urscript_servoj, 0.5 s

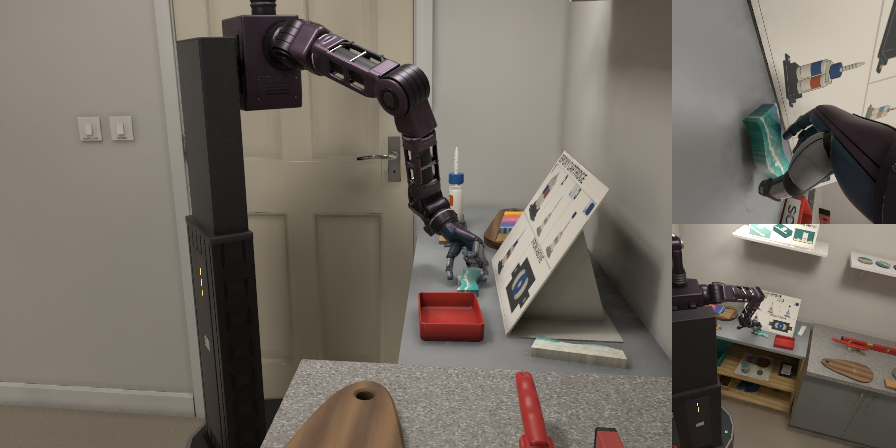R joints 55 65 -125 85 -163 65 -75, 286 -528 872, -38 -48 -79, 79 -62 0, 39, tips 12 4 104, 13 74 106, 6 36 62, -8 34 55, -18 33 50. Torso joints 856. Base. Camera -507 -1540 1330, 42 87 -26, 90 -44 -3
servoj([0.9542, 1.1367, -2.1893, 1.4882, -2.8511, 1.1308, -1.3109])
rq_move(133)
set_thumb([0.012, 0.004, 0.104])
set_index([0.013, 0.074, 0.106])
set_middle([0.006, 0.036, 0.062])
set_ring([-0.008, 0.034, 0.055])
set_little([-0.018, 0.033, 0.050])
set_torso([0.856])
set_base([0.000, 0.000, 0.0000])

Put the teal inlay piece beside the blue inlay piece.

servoj([0.9413, 1.1231, -2.1879, 1.4658, -2.8514, 1.1197, -1.3024])
rq_move(179)
set_thumb([0.012, 0.016, 0.104])
set_index([0.013, 0.062, 0.105])
set_middle([0.006, 0.037, 0.062])
set_base([0.000, 0.000, 0.0003])
